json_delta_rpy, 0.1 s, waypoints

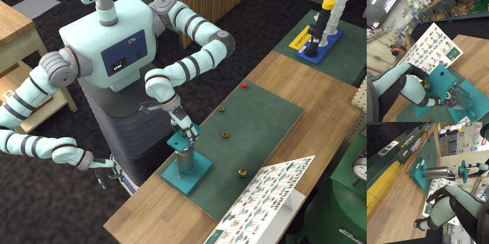R 398 -308 163, 56 -15 -82, 27 96 0, 32, tips 13 8 105, 13 70 106, 5 37 62. L 472 -47 281, -1 -1 -100, -98 -20 1, 52, tips 12 -11 105, 18 -75 107, 4 -75 106. Base. Camera 949 -385 1144, -48 35 -80, 64 76 -5

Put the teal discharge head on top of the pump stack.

{"right": {"position": {"x": -0.3, "y": -0.2, "z": 0.1}, "grip": 0.41, "thumb": {"thumb_x": -0.2, "thumb_y": 0.1, "thumb_z": 0.0}, "index": {"index_x": 0.0, "index_y": 0.2, "index_z": 0.0}, "middle": {"middle_x": 0.0, "middle_y": 0.0, "middle_z": -0.3}}, "left": {"position": {"x": -3.7, "y": -0.4, "z": -21.3}, "rotation": {"roll": 0.2, "pitch": -0.1, "yaw": -0.3}, "grip": 0.47, "thumb": {"thumb_x": 1.1, "thumb_y": -32.1, "thumb_z": -8.9}, "index": {"index_x": -0.4, "index_y": 15.4, "index_z": 0.1}, "middle": {"middle_x": 0.3, "middle_y": 18.2, "middle_z": -3.1}}, "base": {"forward": 0.6, "left": -0.5, "turn_left": 0.0}}
